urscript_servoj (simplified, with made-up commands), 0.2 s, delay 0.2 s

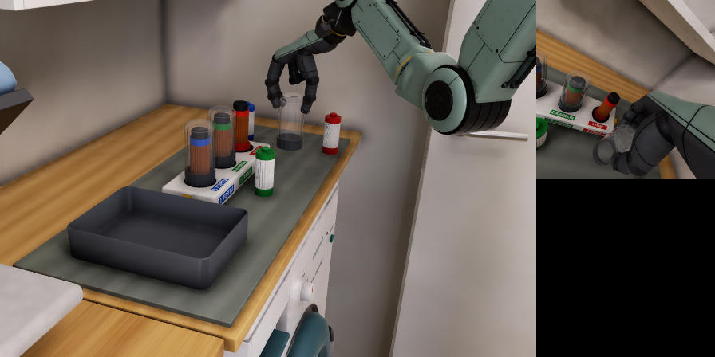R joints 26 21 95 18 -83 -26, 655 -195 158, 0 1 -100, 100 6 0, 48, tips 19 20 148, 31 87 150, 8 87 150, -13 52 67. Torso joints 825. Camera -35 692 474, 59 -70 -41, -75 -66 4
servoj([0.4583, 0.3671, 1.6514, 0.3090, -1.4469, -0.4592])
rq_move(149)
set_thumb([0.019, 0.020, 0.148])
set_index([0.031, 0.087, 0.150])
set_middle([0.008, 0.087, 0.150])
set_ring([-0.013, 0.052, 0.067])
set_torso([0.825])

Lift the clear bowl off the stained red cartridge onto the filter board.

servoj([0.4559, 0.3273, 1.5677, 0.3078, -1.3165, -0.4874])
rq_move(181)
set_thumb([0.021, 0.044, 0.144])
set_index([0.030, 0.074, 0.147])
set_middle([0.008, 0.075, 0.146])
